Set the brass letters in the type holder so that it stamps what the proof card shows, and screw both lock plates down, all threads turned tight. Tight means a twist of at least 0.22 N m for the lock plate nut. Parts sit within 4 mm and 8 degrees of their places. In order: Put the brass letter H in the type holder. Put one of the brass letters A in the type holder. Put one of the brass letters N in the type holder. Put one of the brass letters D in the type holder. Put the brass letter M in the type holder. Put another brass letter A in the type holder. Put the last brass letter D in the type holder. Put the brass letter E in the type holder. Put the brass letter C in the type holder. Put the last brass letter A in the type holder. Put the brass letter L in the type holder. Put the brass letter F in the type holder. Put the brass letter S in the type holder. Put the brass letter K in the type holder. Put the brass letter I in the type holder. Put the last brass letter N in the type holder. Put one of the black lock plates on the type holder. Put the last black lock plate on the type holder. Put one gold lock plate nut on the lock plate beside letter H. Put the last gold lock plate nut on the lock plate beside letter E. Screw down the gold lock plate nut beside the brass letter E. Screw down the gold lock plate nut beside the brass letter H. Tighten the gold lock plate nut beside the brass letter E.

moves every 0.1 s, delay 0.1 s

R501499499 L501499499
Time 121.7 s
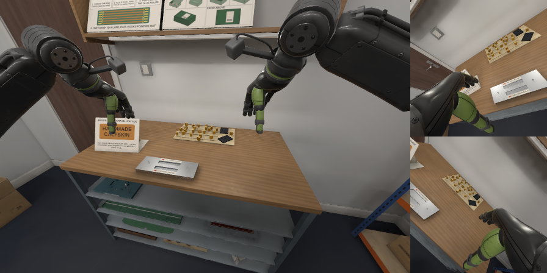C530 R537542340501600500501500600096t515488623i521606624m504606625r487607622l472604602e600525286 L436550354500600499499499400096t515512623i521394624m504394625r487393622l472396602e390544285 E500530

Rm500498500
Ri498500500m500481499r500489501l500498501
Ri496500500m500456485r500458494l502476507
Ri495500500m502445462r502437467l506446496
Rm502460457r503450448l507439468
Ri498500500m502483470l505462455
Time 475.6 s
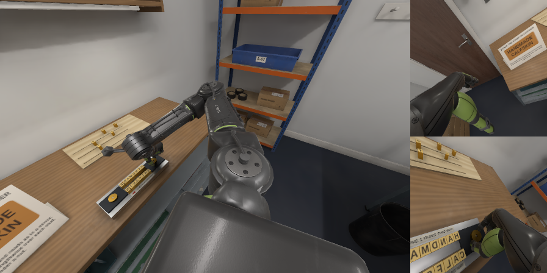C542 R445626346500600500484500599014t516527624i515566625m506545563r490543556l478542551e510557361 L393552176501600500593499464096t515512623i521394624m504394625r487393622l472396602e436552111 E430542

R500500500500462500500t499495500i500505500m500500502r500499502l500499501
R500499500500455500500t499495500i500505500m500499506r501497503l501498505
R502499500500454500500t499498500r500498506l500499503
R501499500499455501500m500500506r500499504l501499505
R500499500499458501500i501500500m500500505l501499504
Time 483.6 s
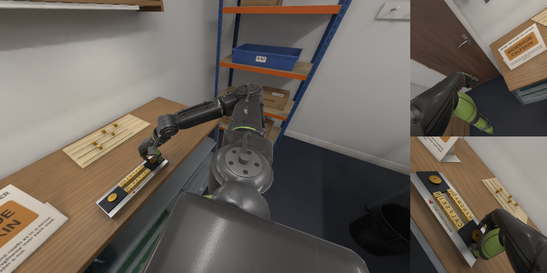C542 R445626346502600500401502511022t515521624i515574626m506543573r490540563l478540558e540559357 L393552176501600500593499464096t515512623i521394624m504394625r487393622l472396602e435552112 E430542

R500499501500466500500r500500502l501500501
R500499500500465500500
R499499499500462500500
R499499499500459501500e473495506 Le500500501
R500500499500455500500
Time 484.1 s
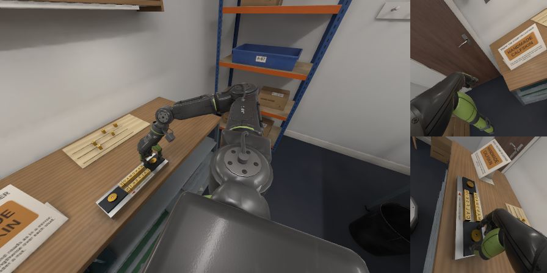C542 R445626346502600501415502448022t515521624i516572626m506543574r490540566l479540559e535559359 L393552176501600500593499464096t515512623i521394624m504394625r487393622l472396602e435552112 E430542

R500499499500450500500e457494505 Le500500501
R500501498500446500500
R499499499500445500500
R500500499500445500500e449498496
R501500499501445500500 Le503498499
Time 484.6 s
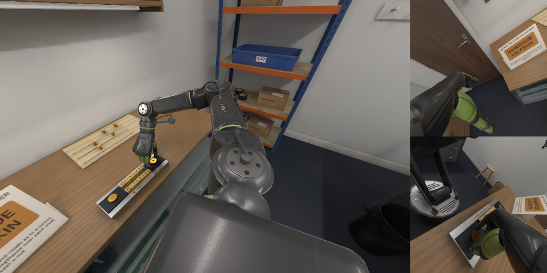C542 R445626345500600501493501400022t515521624i515572626m506543574r490540566l479540559e513557361 L393552176501600500593499464096t515512623i521394624m504394625r487393622l472396602e435553112 E430542

R501499499502445500500
R501500500502445499500e464497491
R501500500501445499500
R501500500501445499500e475494491
R502501500501451500500 Le498503501
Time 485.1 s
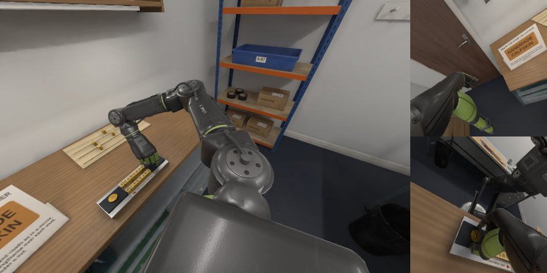C542 R445627345499600500582501443022t515521624i515572626m506543574r490540566l479540559e492556357 L393552176501600500593499464096t515512623i521394624m504394625r487393622l472396602e436552111 E430542

R502500501501462500500
R501500501501476500500
R501501500501490500500
hold
hold
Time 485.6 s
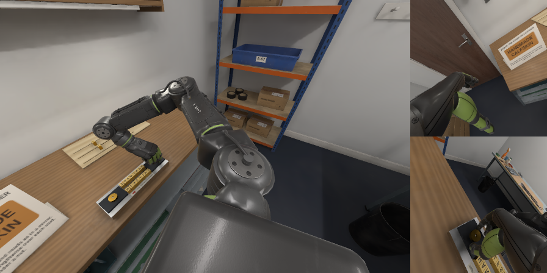C542 R445626345499600500600501499022t515521624i515572626m506543574r490540566l479540559e487553355 L393552176501600500593499464096t515512623i521394624m504394625r487393622l472396602e436552112 E430542

R501500501t500505500i500495500
R501500501501502500500
R501500501501504501500i500494500
R501500500500504501500t500504500i500494500
R501500500499507500500t500504500i500494500
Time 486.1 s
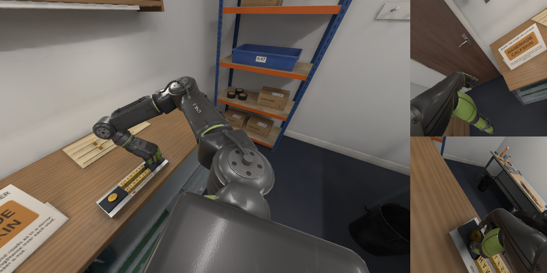C542 R445626346499600502600501495016t515526624i515569626m506543574r490540566l479540559e487553355 L393552176501600500593499464096t515512623i521394624m504394625r487393622l472396602e436552112 E430542

R500500500499513500500t500502500i500496499
R500501500500524501500t502507498i501492497m500500499r500500499l500500499
R500501500500535501500t502513497i501487496m500500497r500500497l500500497
R500500500500545501500t503514496i502485496e514502505
R500500500499550501500m500500497r500500497
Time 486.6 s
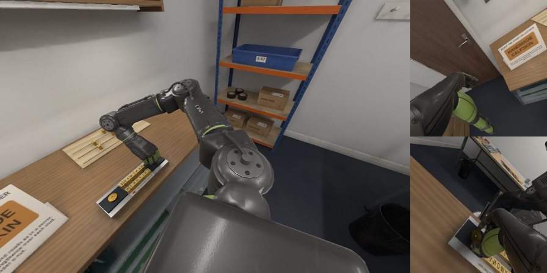C542 R445626346500600502589501454013t514527624i515566625m506543572r490540564l479540557e489555356 L393552176501600500593499464096t515512623i521394624m504394625r487393622l472396602e436552112 E430542

R500500500499553501500m500500497r500500497l501501498
R501500501500554501500m500500497l501501498
R501500501500553501500m500500497r500500497l501501498e540500507
R501500501499553501500m500500497l500500498
R501500501499553501500i501487496m500500497r500501497l500500498
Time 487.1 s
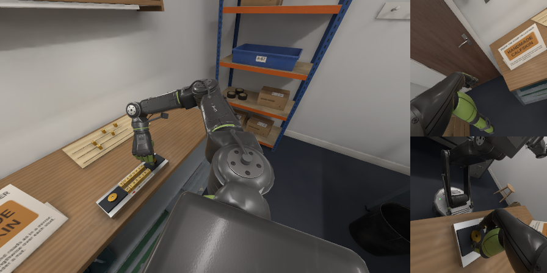C542 R445626346501600502511502401013t514527624i516566625m506544568r490540560l479541554e505555360 L393551176501600500593499464096t515512623i521394624m504394625r487393622l472396602e435552112 E430542

R501500501500554501500
R501500501500554500500m500500497r500501498l500501498
R501500501500553501500
R501500501500547501500
R501500501500541501500t504513496m500501499r500501499
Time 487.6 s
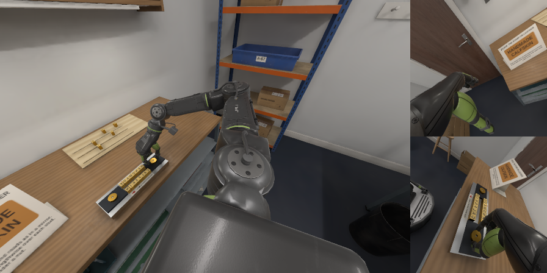C542 R445626346502600501424502435013t514527624i516566625m506544563r490541557l478541551e530558360 L393551176501600500593499464096t515512623i521394624m504394625r487393622l472396602e435552112 E430542

R501500501500538501500
R501500500500536500500
R502500500500535500500
R502500500500535500500
R501500499500536500500
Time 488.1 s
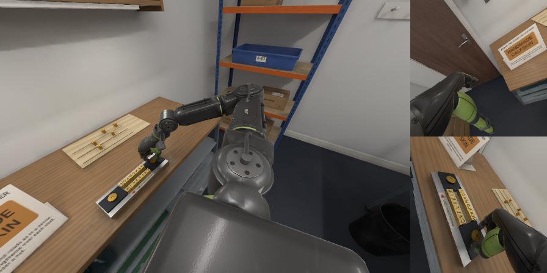C542 R445626346502600500400502498013t515528624i515567625m506545563r490542556l478542551e541559357 L393551176501600500593499464096t515512623i521394624m504394625r487393622l472396602e435552112 E430542

R501500499500537500500
R501500499500538500500
R501500499500542500500e471496508
R501500499500547499500
R501500499500550499500e447493507 Le501499500
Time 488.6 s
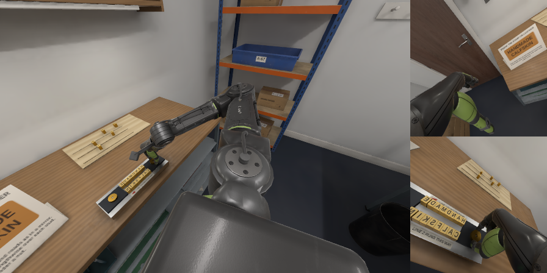C542 R445627346500600499425501566013t516528624i515567625m506545563r490542556l478542551e534559359 L393552176501600500593499464096t515512623i521394624m504394625r487393622l472396602e435553112 E430542

R501500499500551499500
R500500499500542499500
R500500499501531499500
R501500499500517499500e480497498 Le501500500
hold
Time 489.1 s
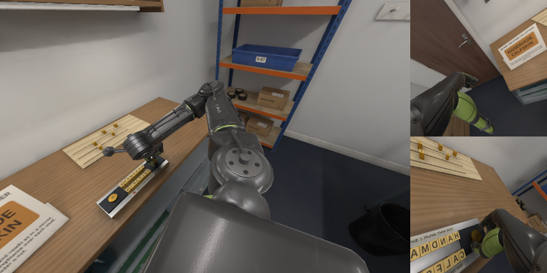C542 R445626346500600500489500599013t515527624i515566625m506545563r490542556l478542551e510557361 L393552176501600500593499464096t515512623i521394624m504394625r487393622l472396602e436552112 E430542

R501500500500501500500
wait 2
Rt501513497r499501499
hold
R501499499499498500500t501507499i501493499
R501499499499494500500t501500500i501500500r501499500
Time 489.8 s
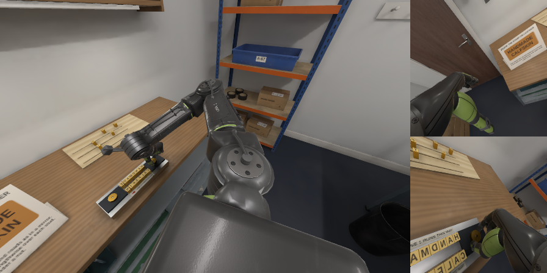C542 R445626346500600500491500600013t515527624i515566625m506545563r490543556l478542551e508556361 L393552176501600500593499464096t515512623i521394624m504394625r487393622l472396602e436552112 E430542

R500499500499486499500t500497500i500502500
R500499500500477500500t500496500i500503500
R500500500500468500500
R501499500500459500500
R501499500500454500500
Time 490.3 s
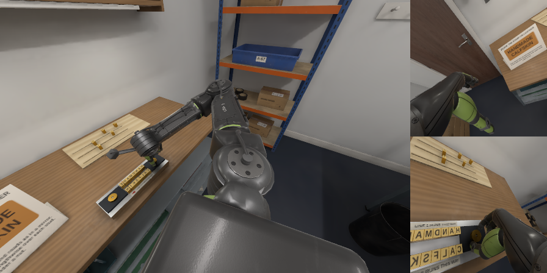C542 R445626346501600500458501591018t516524624i515569625m506545563r491542556l478542551e519557361 L393552176501600500593499464096t515512623i521394624m504394625r487393622l472396602e436552112 E430542

R501499501499454501500
R500499501499457501500
R500499500500461501500
R500499500500464501500i500501500m500500501r500500501
R500499501500465500500t500499500m500499505r500499504l500499501
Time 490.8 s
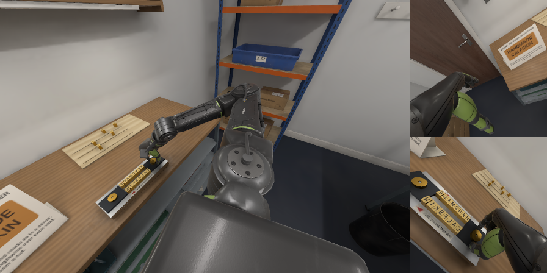C542 R445626345502600500405502531019t516524624i515570625m506545563r491542556l478542551e539559357 L393551176501600500593499464096t515512623i521394624m504394625r487393622l472396602e436552111 E430542

R500499501500466500500m500499505
R499499501500466500500t499499500m500499504r499499504l500499501
R499499501500466500500t499499500i500501500m500500505r499500504l501499505
R500499500500464500500m500500505r500500504l500500504
R500499499500460501500t500499500m500500504r500500504l500499503
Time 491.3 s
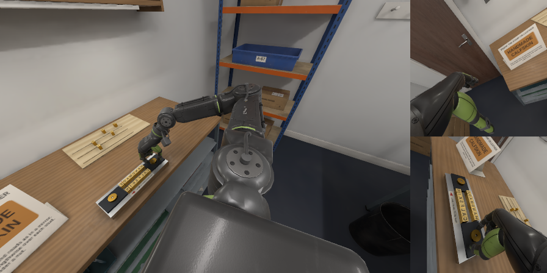C542 R445626346502600501406502467020t515523624i515571625m506543569r490540561l478540553e538559358 L393551176501600500593499464096t515512623i521394624m504394625r487393622l472396602e436552111 E430542

R500500499500457501500r500500502l500500502e470494506 Le500500501
R499499499500452500500m500500502r500500502
R499499499500448500500l500500502
R500501498500446499500e449497501
R500500499500445500500
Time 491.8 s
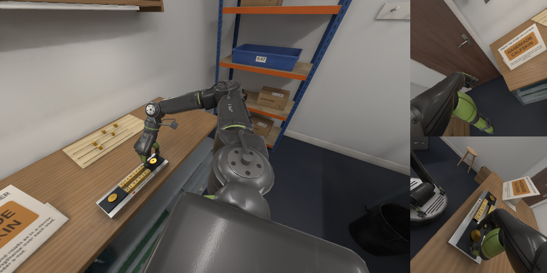C542 R445626346501600501463502407021t515522624i515572625m506543574r490540566l478540558e521557361 L393552176501600500593499464096t515512623i521394624m504394625r487393622l472396602e436552111 E430542

R500499499501445500500l501500501e451498495
R501500499501445499500
R501499499501445499500e461497491
R501500499501445500500
R501500500502445500500e472494491
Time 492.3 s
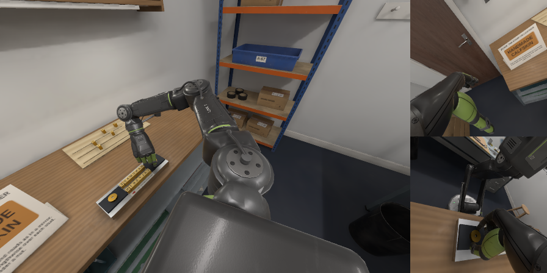C542 R445626345499600501561501421021t515522624i515572625m506543574r490540566l479539559e496555358 L393552176501600500593499464096t515512623i521394624m504394625r487393622l472396602e436552112 E430542

R502500500502447500500
R502500501501456500500
R501500501501469500500e493495497
R500500500501484500500
R501500500
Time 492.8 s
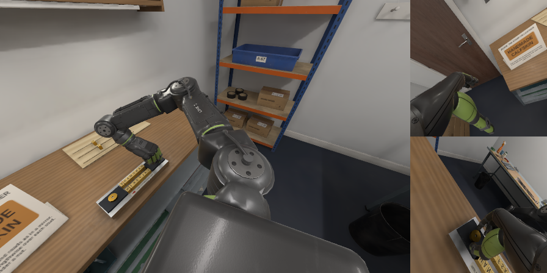C542 R445626346499600501600501495021t515522624i515572625m506543574r490540566l479540559e488553356 L393552176501600500593499464096t515512623i521394624m504394625r487393622l472396602e436552112 E430542

R501500500500499500500
hold
hold
R501500501500502500500t500504501i500495500
R501500501500503500500
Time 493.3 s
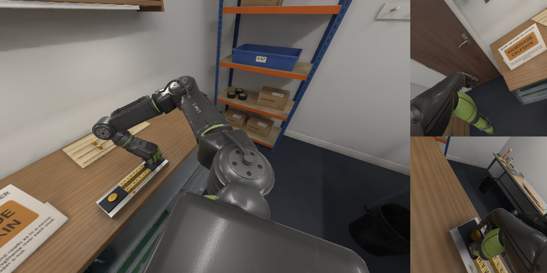C542 R445626346499600501600501500021t515522624i515572625m506543574r490540566l479540559e487552355 L393552176501600500593499464096t515512623i521394624m504394625r487393622l472396602e436552112 E430542

R501500500500503500500t500504500i500495500
R501500500500504500500t500506500i500494500
R501500500500507500500i500494500
R501500500500513501500t500504499i500496499
R501500500500524501500t501509497i501491497m500500498r500500498l500500498
